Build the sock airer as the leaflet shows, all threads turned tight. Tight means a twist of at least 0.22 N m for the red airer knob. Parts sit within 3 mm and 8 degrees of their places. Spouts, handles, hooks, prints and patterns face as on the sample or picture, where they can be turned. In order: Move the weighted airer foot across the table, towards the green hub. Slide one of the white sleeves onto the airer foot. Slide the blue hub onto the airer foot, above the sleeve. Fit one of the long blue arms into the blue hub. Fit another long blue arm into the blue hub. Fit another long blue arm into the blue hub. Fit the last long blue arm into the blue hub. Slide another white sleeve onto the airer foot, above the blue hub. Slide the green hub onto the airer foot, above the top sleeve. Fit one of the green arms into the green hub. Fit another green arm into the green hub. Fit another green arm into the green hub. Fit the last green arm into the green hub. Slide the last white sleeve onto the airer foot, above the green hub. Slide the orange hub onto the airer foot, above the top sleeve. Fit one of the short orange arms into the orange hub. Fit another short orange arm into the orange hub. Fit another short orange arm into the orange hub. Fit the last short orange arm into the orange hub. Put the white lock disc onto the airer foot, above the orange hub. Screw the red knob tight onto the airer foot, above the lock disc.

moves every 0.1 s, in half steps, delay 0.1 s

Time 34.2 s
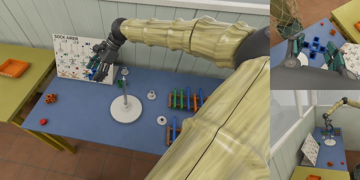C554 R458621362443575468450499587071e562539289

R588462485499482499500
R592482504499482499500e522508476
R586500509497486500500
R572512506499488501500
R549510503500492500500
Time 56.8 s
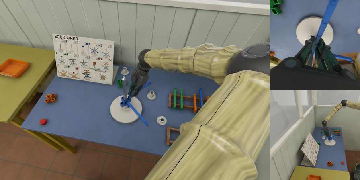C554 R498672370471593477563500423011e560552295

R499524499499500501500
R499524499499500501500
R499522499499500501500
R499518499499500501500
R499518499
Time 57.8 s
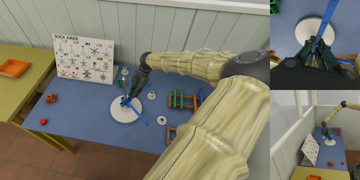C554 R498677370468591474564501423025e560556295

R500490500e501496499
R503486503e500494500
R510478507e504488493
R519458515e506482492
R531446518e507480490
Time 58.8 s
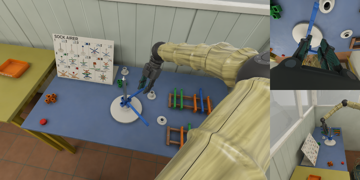C554 R520666373472592472572501430029e566553288

R604520487501478499500e517518483
R602518485500480497500e516514482
R604518487500480497500e515518483
R602518488501478499500e513522488
R605518486501478499500e513518485
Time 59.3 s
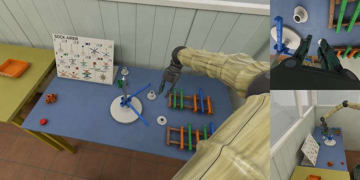C554 R549671369479592468584501446029e570558283

R605518486501480499500e512520486
R602518488503478497500e507522496
R601518490503478497500e506524497
R604518490501478499500e503526497
R605520488501480499500e501530499
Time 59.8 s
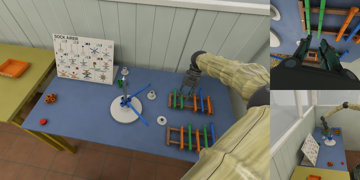C554 R578676365486593465593501464029e573565281

R601518487503480497500
R589516489502482496500
R575510492500484497500
R551508496501488499500
R530504499501492499500
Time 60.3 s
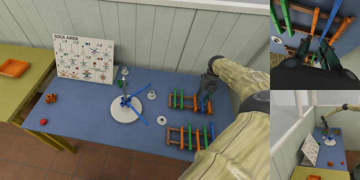C554 R603681362492593464598501480029e572572282

R513502499
hold
hold
hold
R497512500
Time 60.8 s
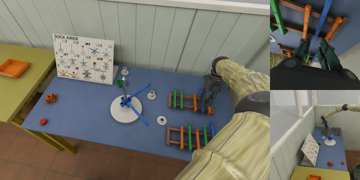C554 R606681362493593464598500483029e571572283

R497528500
R499540501e491532505
R499544501e490536507
R499538499
R497524500
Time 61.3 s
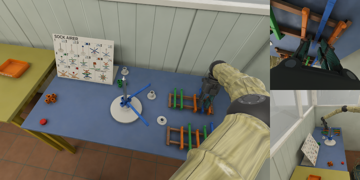C554 R606691362493593464598500483029e569580285

R497508500
hold
hold
R499500501501500499470
R499500501
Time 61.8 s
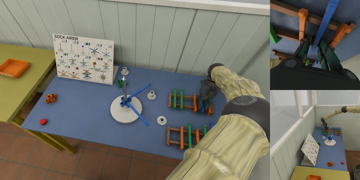C554 R606693362494593465598500483029e569581285

R500498500500500500500
hold
hold
R497498500
hold
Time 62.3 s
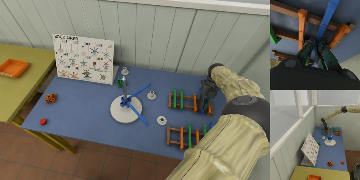C554 R606693362494593465598500483011e569581285

hold
hold
R500488500
R497472500
R494448500
R487428501500498500500
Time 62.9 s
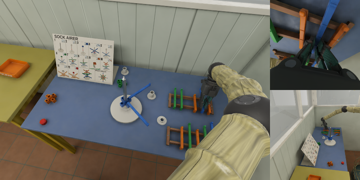C554 R605689363494593465598500483011e570576284

R462424503500492500500e520442481
R430430508499488501500e513440479
R408448510499484501500e506448489
R398464512499482501500
R395472512500480500500
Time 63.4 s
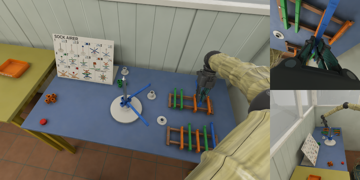C554 R589672364498594465600500493011e573560280

R395476512500480500500e488466511
R394476513499480501500e484472515
R394478513499480501500e480476522
R392480514499480501500e475476526
R392480514500482500500e474478528
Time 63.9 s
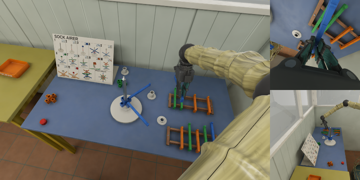C554 R560666368505593465599500513011e568552285

R391482513500482500500e470480532
R392484512499480501500e467484535
R394484513500480503500e465486536
R394488513501480501500e461484537
R394490513500480500500e455490543
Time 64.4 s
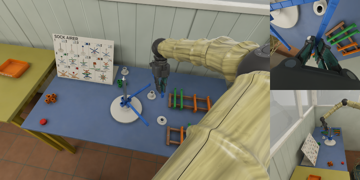C554 R531661371511593466595500531011e559546294

R391490513500480500500e452490543
R391492513500480500500e451492541
R392494512500482500500e448498544
R394496513499482501500e444496542
R392498514500480503500e440498544
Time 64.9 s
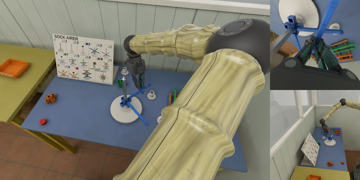C554 R501659375518593469587500548011e544544307

R394500513501480501500e438500542
R401504506500482500500e442504538
R430518490500484500500e463508525
R464530476501488501500e487510510
R492528474e503508500
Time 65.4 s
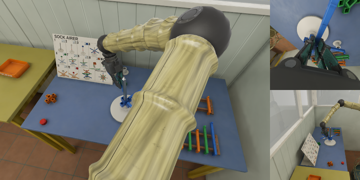C554 R476662375523593472578500563011e532546315

R506520480e510508496
R506510492500500500500e510508496
Re506504497
R500498500
hold
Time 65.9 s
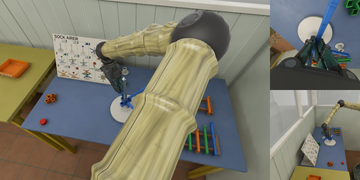C554 R477666372523593473577500564011e533547314

hold
R501500499
hold
hold
R500500500
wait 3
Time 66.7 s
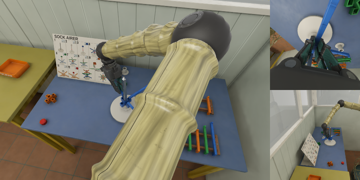C554 R477666372523593473577500564011e534547314

R497506500
R497514500
R499518499
R499518499
R500516500
R500514500
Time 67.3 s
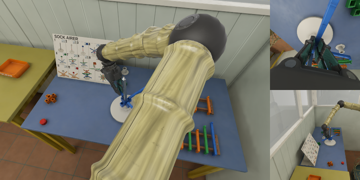C554 R477670372523593473577500564011e532550315

R500516500499500499500
R499518499
R499524499499500499500
R501522499
R501524499499500499500e498522504
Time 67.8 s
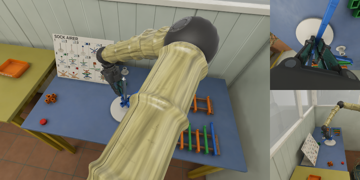C554 R477674372525593471577500564011e530552317

R500522500499500499500e494518506
R500522500499500499500e490514507
R501520499499500499500e496514504
R500518497
hold
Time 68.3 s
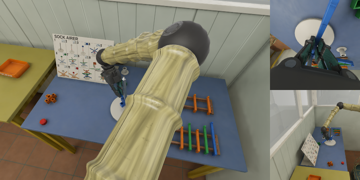C554 R476676372527591469577499564011e528554319

hold
R500510497501500501510
R500502497501500501518
hold
R500496500
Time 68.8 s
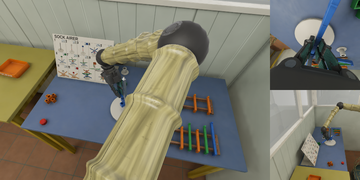C554 R477677372527591469577500564029e528554318

hold
hold
R497492503
R493478507
R485458517e494482500
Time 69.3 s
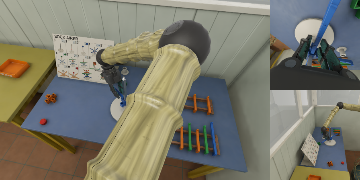C554 R476675373526591469577500564029e528553318

R488446522e496478498
R521450519500506500500e514478489
R558462511500512500500e536480477
R586480503501516501500e550486469
R600492498501516501500e560494462
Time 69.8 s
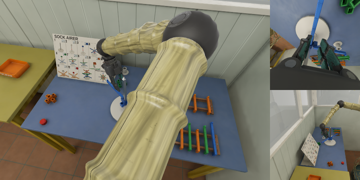C554 R483664377524592468580499559029e534547314

R601500487500516500500e563500459
R595502475500516500500e563500456
R590506461500516500500e563494451
R586510446500516500500e566496445
R584514440500516500500e566500442
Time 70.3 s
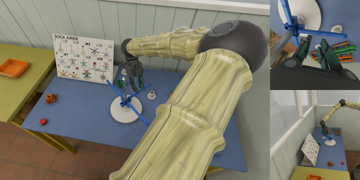C554 R510664370518592465589500546029e552547301

R584514440500518500500e565500438
R584514440500516500500e562498435
R581514440500516500500e560502435
R581514440500516500500e555500433
R582514438500516500500e553504433
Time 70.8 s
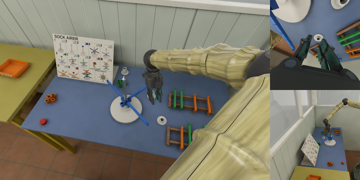C554 R533668353512592464595500531029e569547283

R584514440500516500500e551504429
R584514440500516500500e548508429
R581514440501516499500e546512429
R582514441501518499500e543510426
R582514441500516500500e539510427
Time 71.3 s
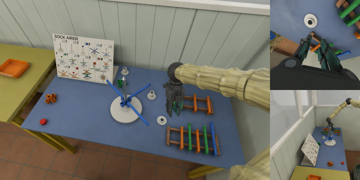C554 R556673337506593463599500516029e583549262

R582512441500516500500e534508429
R584514440500516500500e531510429
R581514440500516500500e529514431
R581514440501516499500e526516434
R582512441501516499500e524518430
